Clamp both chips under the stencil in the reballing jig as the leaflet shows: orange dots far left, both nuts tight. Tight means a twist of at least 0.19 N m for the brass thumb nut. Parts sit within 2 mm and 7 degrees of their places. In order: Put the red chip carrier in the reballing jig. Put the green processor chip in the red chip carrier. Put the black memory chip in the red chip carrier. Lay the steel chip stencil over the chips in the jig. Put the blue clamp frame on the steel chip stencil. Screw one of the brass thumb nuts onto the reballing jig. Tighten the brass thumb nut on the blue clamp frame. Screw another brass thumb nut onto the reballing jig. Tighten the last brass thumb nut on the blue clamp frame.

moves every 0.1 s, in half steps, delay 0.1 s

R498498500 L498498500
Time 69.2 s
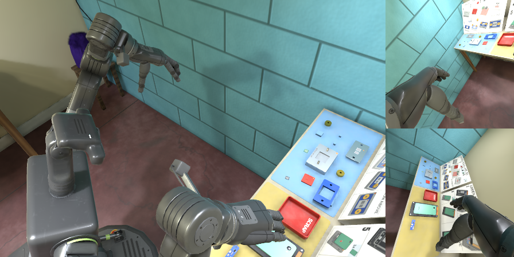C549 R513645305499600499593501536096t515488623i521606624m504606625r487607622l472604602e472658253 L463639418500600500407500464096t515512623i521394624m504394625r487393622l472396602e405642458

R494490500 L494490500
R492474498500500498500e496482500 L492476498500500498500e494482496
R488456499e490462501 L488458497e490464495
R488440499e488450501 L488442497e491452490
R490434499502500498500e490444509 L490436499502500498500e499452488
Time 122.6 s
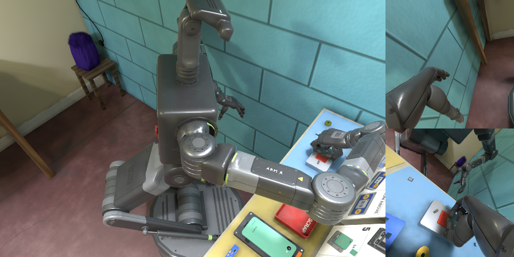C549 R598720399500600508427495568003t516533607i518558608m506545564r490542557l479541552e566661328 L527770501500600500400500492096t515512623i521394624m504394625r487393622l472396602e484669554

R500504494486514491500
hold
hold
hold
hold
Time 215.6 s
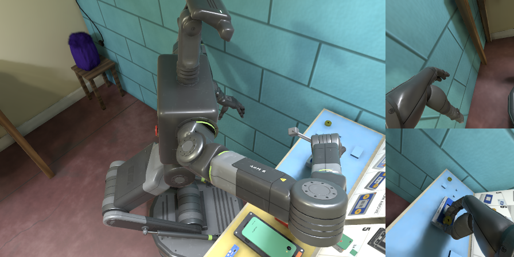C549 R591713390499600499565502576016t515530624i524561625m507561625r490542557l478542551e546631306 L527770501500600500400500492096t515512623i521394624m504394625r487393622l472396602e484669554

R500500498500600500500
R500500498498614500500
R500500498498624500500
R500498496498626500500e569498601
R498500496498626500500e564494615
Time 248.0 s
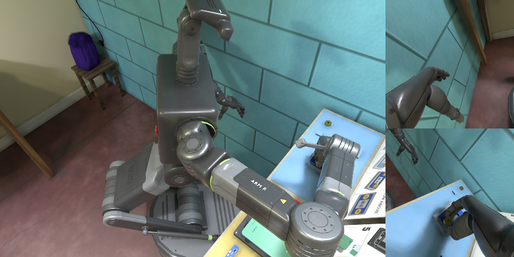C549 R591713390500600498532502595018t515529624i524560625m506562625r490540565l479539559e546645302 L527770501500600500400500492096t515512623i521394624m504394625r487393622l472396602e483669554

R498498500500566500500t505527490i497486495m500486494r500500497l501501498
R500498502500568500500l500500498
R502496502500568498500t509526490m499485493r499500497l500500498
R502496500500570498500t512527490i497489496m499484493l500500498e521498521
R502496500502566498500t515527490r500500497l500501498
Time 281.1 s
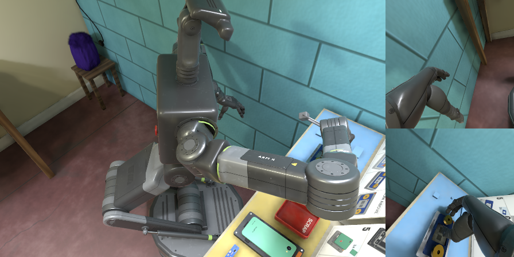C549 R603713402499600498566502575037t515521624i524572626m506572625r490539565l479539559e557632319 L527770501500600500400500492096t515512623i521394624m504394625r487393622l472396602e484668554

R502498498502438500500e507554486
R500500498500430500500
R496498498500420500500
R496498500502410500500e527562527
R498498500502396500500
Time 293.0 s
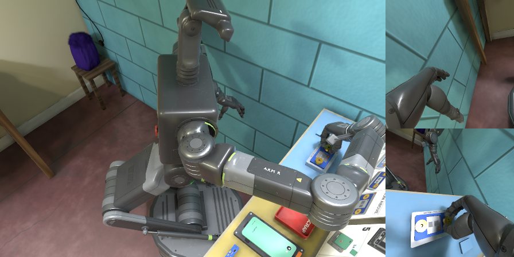C549 R602713402500600498490502599016t514530624i524560626m506561625r490540559l479540554e563651321 L527770501500600500400500492096t515512623i521394624m504394625r487393622l472396602e483669554

R498498496502584498500
R498498496500574498500r499501498l500501498
R498498496500566498500
R498498496500560500500e493442518
R498500496500560500500r500502499l500501499e499474512
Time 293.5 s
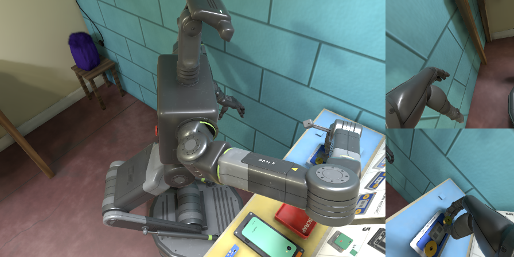C549 R603713403500600499553501585016t514530624i524560626m506562625r490541556l478541551e557635317 L527770501500600500400500492096t515512623i521394624m504394625r487393622l472396602e483669554

R498500496498566500500e506506506
R498500496498576498500
R500500496498586498500
R500498496498600498500e531498552
R500498496498614498500
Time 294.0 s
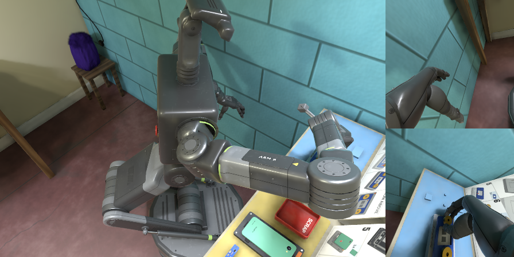C549 R603713403498600500592502539016t514531624i524561626m506562625r490543555l478542551e558634320 L527770501500600500400500492096t515512623i521394624m504394625r487393622l472396602e484669554

R500498496498622498500e541490596
R500498494498626500500
R498498494498624500500e534502606
R498500496498622500500
R498498496498604500500
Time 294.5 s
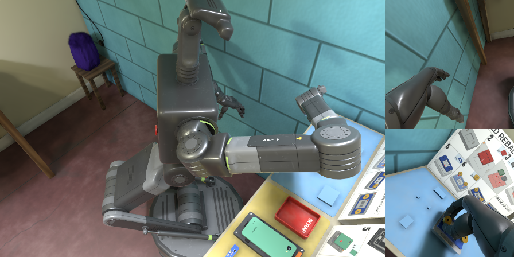C549 R604713402499600501582502443016t516530624i525561626m506561625r490543555l478542551e567633341 L527771501500600500400500492096t515512623i521394624m504394625r487393622l472396602e484669554

R498498496498580500500
R498498496498544500500
Rt501516495i498490496m500494497
R498498496500500500500t500506499i499496499m500498499
R498498496500492500500t500499500i500501500m500501500e498492498
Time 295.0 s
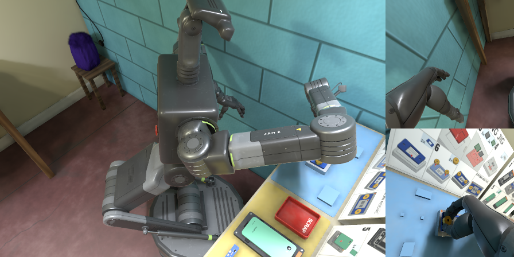C549 R604713402499600500546501411016t516530624i525560626m506560625r490543555l478542551e571637353 L527771501500600500400500492096t515512623i521394624m504394625r487393622l472396602e484669554

R498498496500472500500t500499500i500502500e495488484
R498500498500450500500t500499500i500502500m500502500
R500498498502420500500t500499500i500502500m500503500e485478445
R500498498502394500500t500496500i500505500m500506500r500499501l500500501
R500496498500380500500t499491499i499511499m500509500r500498504l500499503
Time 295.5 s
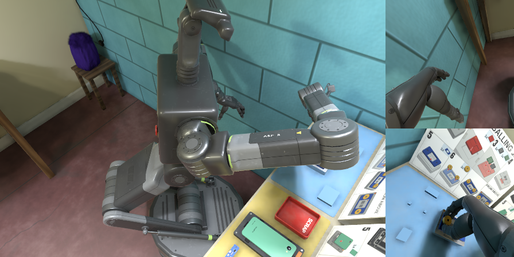C549 R604713402498600500576501435022t516527625i525564626m506564625r490543555l478542551e569635348 L527770501500600500400500492096t515512623i521394624m504394625r487393622l472396602e484669554

R498498498500376500500i499509499l501497504e467496398
R498498500502374500500t499497500i499505500r500499507l500499504
R498498502502376500500t500501500m501502500r500499505l500499502e459504406
R500496500502390498500i500499500r500500504l500500502
R498496500502408498500r500500502e472486461
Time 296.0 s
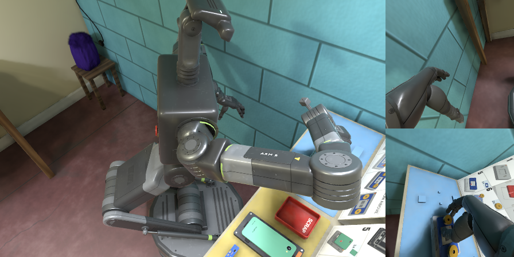C549 R603713402498600498598502522038t515520624i524573626m506572625r490541563l478540555e561634325 L527770501500600500400500492096t515512623i521394624m504394625r487393622l472396602e483669554

R498498498502420500500r500500502l501500502
R500496500502428500500
R502498500502434500500l500500502e497522478
R504496500502438500500r500500501l500500502
R502498496502438500500
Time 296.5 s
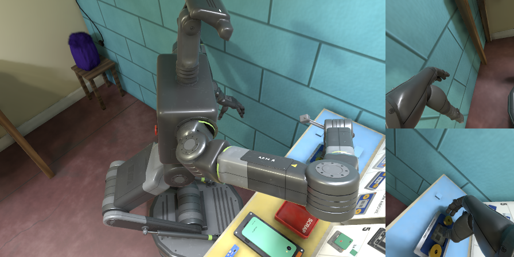C549 R603713403499600498558502581037t515521624i524572625m507573625r490541566l478539558e557633318 L527771501500600500400500492096t515512623i521394624m504394625r487393622l472396602e484669554

R500496498502432500500
R498498498502426500500
R498498500502418500500
R498500500500408500500
R498500500500392500500e539542562
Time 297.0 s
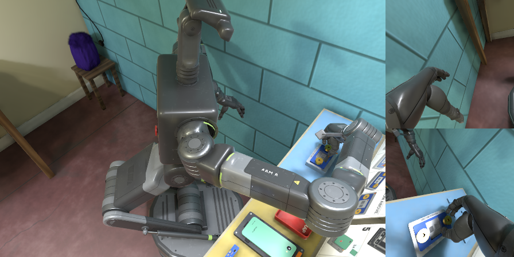C549 R602713402500600499501501600037t515521624i524572625m507573625r490541566l478539559e560648317 L527770501500600500400500492096t515512623i521394624m504394625r487393622l472396602e484669554

R498498498500382500500
R498498500502376500500e545518604
R498498500500376500500
R498498500500376500500
R498498498498376498500e526498617
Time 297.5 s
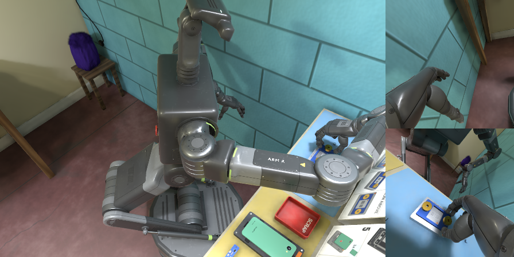C549 R603713401501600501417500556037t515521624i524572625m507573625r490541566l478539559e570655337 L527770501500600500400500492096t515512623i521394624m504394625r487393622l472396602e484669554

R498498496498376498500
R498496496498386498500e508484586
R500498496498406498500
R500498496498436498500
R500498496498468498500
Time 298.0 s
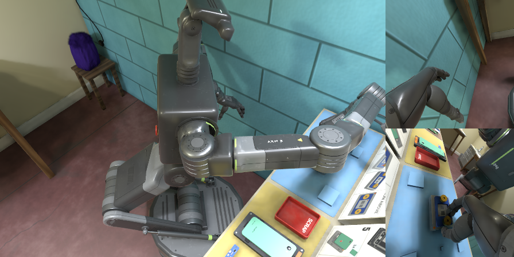C549 R603713401500600502403501475037t515521624i524572625m507573625r490541566l478539559e573654358 L527771501500600500400500492096t515512623i521394624m504394625r487393622l472396602e484669554

hold
hold
hold
Rt500503500i500497500m500497500
R500498498t500504500i500495500m500496500
Rt500504500m500496500
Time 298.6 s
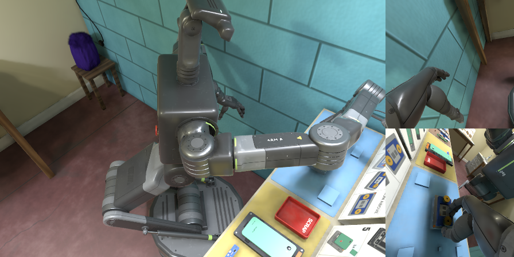C549 R603713401501600501408501462035t515521624i524572625m507572625r490541566l478539559e573654360 L527770501500600500400500492096t515512623i521394624m504394625r487393622l472396602e484669554

Rt500503500i500495500m500496500
Rt500503500i500495500m500496500
R498498498500504500500t500503500i500495500m500496500
R498498498500528500500t500503500i500495500m500496500
R500498498500556500500t499504500i500495500m500496500e499504476
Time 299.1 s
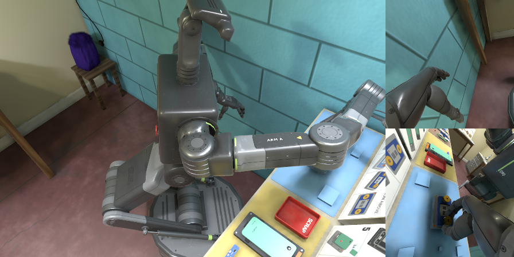C549 R603713401501600501407501462023t516527624i524563625m507565625r490541566l478539559e573654360 L527771501500600500400500492096t515512623i521394624m504394625r487393622l472396602e484669554

R500498496500588500500t500501500i499500500m500496500
R500498498500608500500i499499500m499500500e490506422
R498498498502622500500t502508498i499495498m499496498r500500499l501500499
R500498498502624500500t502516496i499490497m500493497r500500497l501500497e476498387
R500496500502624500500t502519494i498488496m500490496
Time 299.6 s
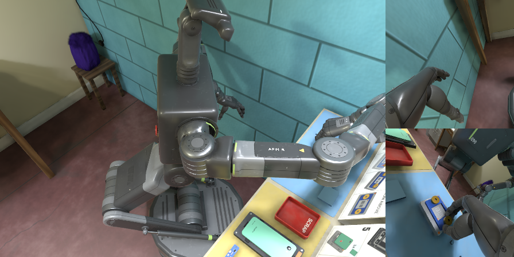C549 R603713401501600499406501534019t515529624i524562626m506564625r490541566l479539559e572656347 L527770501500600500400500492096t515512623i521394624m504394625r487393622l472396602e484669554

R500496500502624500500r500500497l501500497
R500496498502624498500m499489495r500500497l500500498e452478390
R502496498502622498500m499490496r500500497l500500498
R502496498502608498500i498489496r500500497l500500498e459448434
R502496498502596498500m500490496r500500497l500501498e466432460
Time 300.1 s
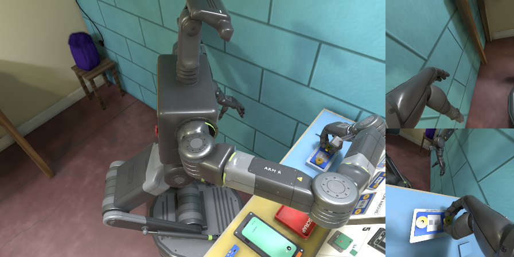C549 R602713402500600498480502598016t515531624i524561625m506563625r490540561l479539555e563652321 L527771501500600500400500492096t515512623i521394624m504394625r487393622l472396602e483669554

R502496498500584498500
R502496498500574498500r500501497l500501498
R502496496500566498500
R500496496500562498500e493442518
R500498496500562500500r499501499l500501499e499476510
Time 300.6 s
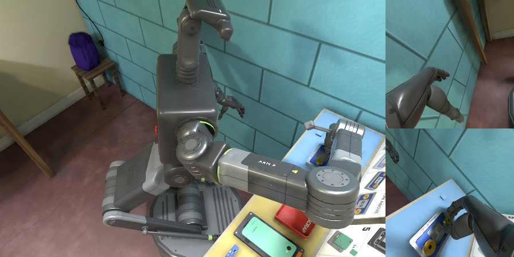C549 R603713403499600498548502588016t515530624i524560625m506562625r490541557l479541552e557635317 L527770501500600500400500492096t515512623i521394624m504394625r487393622l472396602e484669554

R500498496500568500500e506512500
R500498496500578500500t500512497i498491498m500493498r499501499
R502498496500588498500i498491497m500493497r500502499
R502498496500602498500t501514496i498489497m500492497e529494553
R502498496500614498500t501517495i498489496m500491496r500501500
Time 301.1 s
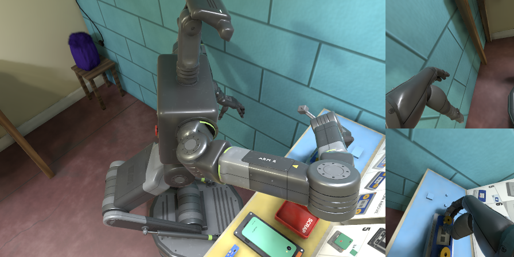C549 R603713403499600499589502545016t515530624i524561626m506562625r490542556l478542551e559635320 L527770501500600500400500492096t515512623i521394624m504394625r487393622l472396602e484669554

R502498496500622500500t501518494i497489496e541492598
R500498494498626500500
R500498494498626500500t501519494e534502606
R498498494498620500500
R498498494498600500500
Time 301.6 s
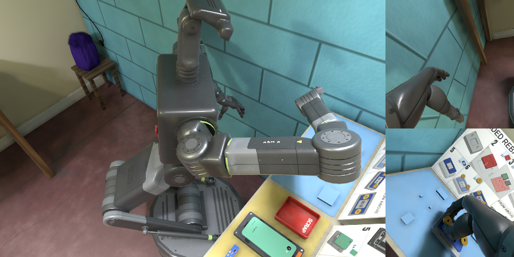C549 R604713402499600501586501449016t515529624i524560625m506561624r490543556l478542551e568634342 L527771501500600500400500492096t515512623i521394624m504394625r487393622l472396602e484669554

R496498494498576502500
R496498494500544502500
Rt502515496i499493498m500495498
R498498496500500500500t500505499i500498499m500498499
R498498496500490500500t500499500i500501500m500501500e498492498
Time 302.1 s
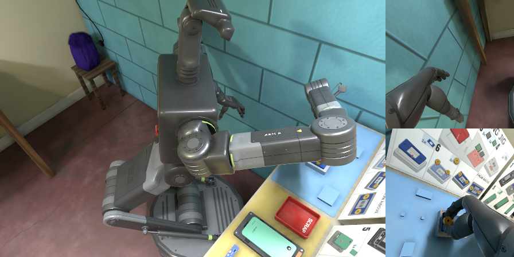C549 R604713402499600501547501412016t515529624i524560625m506561625r490543556l478542551e571638353 L527771501500600500400500492096t515512623i521394624m504394625r487393622l472396602e484669554

R498498498500472500500t500499500i499501500e495486488
R498498498500448502500t500499500i499502500m500502500
R500500498500418502500t499499500i500502500m500503500
R500498498500394500500t499495500i500507500m500506500r500499501l500499501e478478423
R498498498502380500500t500492499i500511499m500509500r500500503
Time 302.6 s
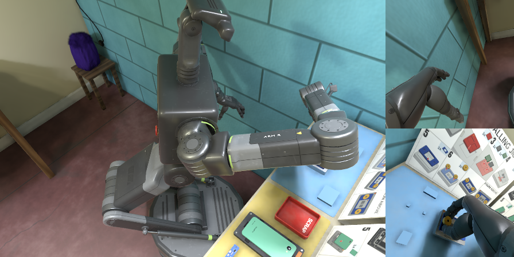C549 R604713402499600500567501425021t515526625i523562626m506563625r490543556l478542551e569636347 L527771501500600500400500492096t515512623i521394624m504394625r487393622l472396602e484669554

R496498498502374500500t500492499i500509500r500499504l501498505e463492396
R496500498502374500500t500498500r500497505l501499504
R498498500502378500500t500502500r500498506
R500498500502392500500l501499503e466502432
R500496498502412500500m500500501r500501503e472484463
